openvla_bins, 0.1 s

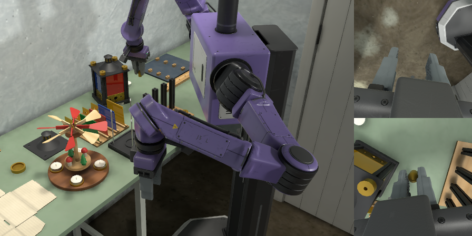R -156 -198 1778, 7 67 74, 95 18 -25, 16. L -63 169 1041, -2 83 55, 29 -52 80, 46. Base. Camera 986, 2 -83 -55

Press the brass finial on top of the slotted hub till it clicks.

119 134 111 128 115 119 1 128 128 128 128 128 128 124 128 128 128
